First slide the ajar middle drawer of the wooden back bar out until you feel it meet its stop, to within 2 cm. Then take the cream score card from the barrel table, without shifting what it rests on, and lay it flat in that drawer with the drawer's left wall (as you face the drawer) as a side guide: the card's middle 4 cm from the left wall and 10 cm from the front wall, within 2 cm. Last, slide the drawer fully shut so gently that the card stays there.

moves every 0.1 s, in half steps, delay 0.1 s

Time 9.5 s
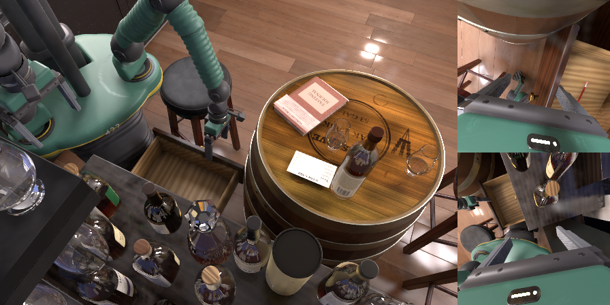C559 R395658364500600500446500416110e337617408 L480769414491598483455481413110e456636452

L499476501
L498454496500500497500
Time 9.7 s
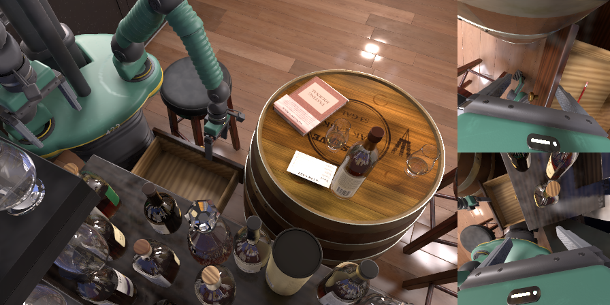C559 R396658364500600500446500416110e337617408 L480769413491598484455482413100e455635452

L508426497498498496500
L515404490498498493500
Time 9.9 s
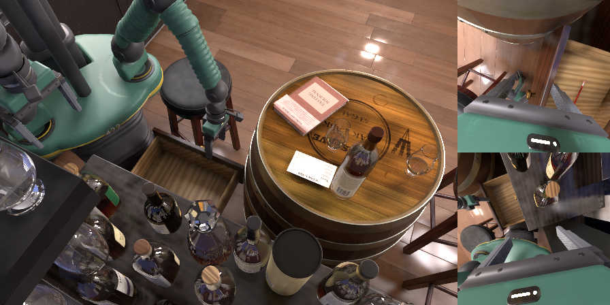C559 R396658364499600500446500416110e337617408 L479764412492599485455483412088e452633451

L522396480498498490500
L529394472500500489500
